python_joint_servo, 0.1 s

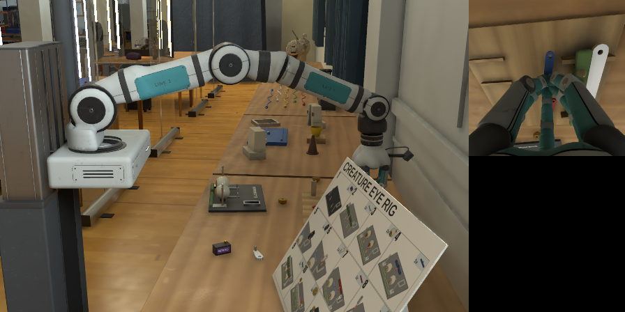R joints -6 67 46 0 66 161, 794 72 55, 3 0 -100, -91 -42 -2, 0, tips 0 -8 148, 9 -3 147, 5 7 147, -4 7 148, -8 -2 147. Torso joints 656. Base. Camera 401 -1312 551, 1 96 -26, 100 -1 0
arm.servo_j([-0.097, 1.162, 0.802, 0.000, 1.148, 2.808])
arm.gripper.move(0.000)
arm.move_thumb(0.000, -0.008, 0.148)
arm.move_index(0.009, -0.003, 0.147)
arm.move_middle(0.005, 0.007, 0.147)
arm.move_ring(-0.004, 0.007, 0.148)
arm.move_little(-0.008, -0.002, 0.147)
torso.move(0.656)
base.move(0.000, 0.000, 0.000)

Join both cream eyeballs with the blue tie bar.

arm.servo_j([-0.095, 1.065, 0.937, 0.005, 1.056, 2.805])
arm.move_thumb(0.000, 0.001, 0.143)
arm.move_index(0.004, -0.001, 0.144)
arm.move_middle(-0.001, 0.000, 0.142)
arm.move_ring(0.002, -0.002, 0.142)
arm.move_little(-0.004, 0.000, 0.145)
